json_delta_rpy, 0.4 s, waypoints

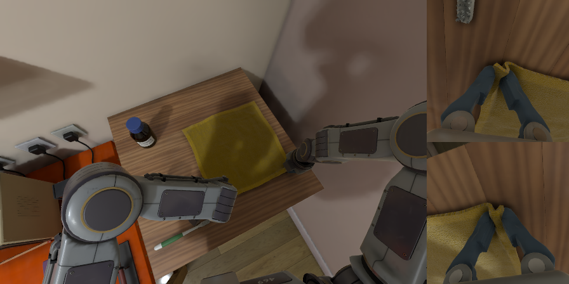R 317 -309 151, 0 0 -100, -98 -21 0, 3. L 255 -34 151, 0 0 -100, 98 21 0, 3. Base. Camera 216 -12 786, 37 -8 -93, -20 -98 0

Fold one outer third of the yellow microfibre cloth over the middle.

{"right": {"position": {"x": 3.3, "y": 0.4, "z": 10.0}, "rotation": {"roll": -0.3, "pitch": 1.1, "yaw": 0.0}, "grip": 0.00}, "left": {"position": {"x": 3.6, "y": 1.4, "z": 10.0}, "rotation": {"roll": -0.3, "pitch": 1.1, "yaw": 0.0}, "grip": 0.00}, "base": {"forward": 0.2, "left": 0.0, "turn_left": 0.0}}
